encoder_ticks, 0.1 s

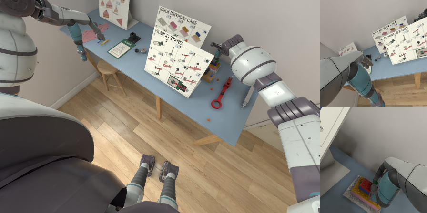R joints 77 28 -63 67 30 -57 56, 947 -176 62, 7 7 -99, 98 -20 6, 2, tips 25 42 133, 27 72 135, 9 56 79. L joints 16 57 30 136 62 -96 24, 493 449 347, 0 0 -100, -100 0 0, 119, tips 21 14 152, 30 -130 154, 6 -130 154. Torso joints 495. Base. Camera 162 18 679, 39 13 -91, 31 -95 0
2930,2363,1331,2813,2394,1398,2684,2,25,42,133,27,72,135,9,56,79,2234,2694,2389,3591,2748,952,2323,119,21,14,152,30,-130,154,6,-130,154,495,0,0,2048

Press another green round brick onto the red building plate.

2926,2359,1331,2804,2391,1405,2683,0,26,49,131,29,64,131,9,56,78,2236,2695,2386,3590,2748,953,2324,119,21,14,152,30,-130,154,6,-130,154,495,0,0,2048
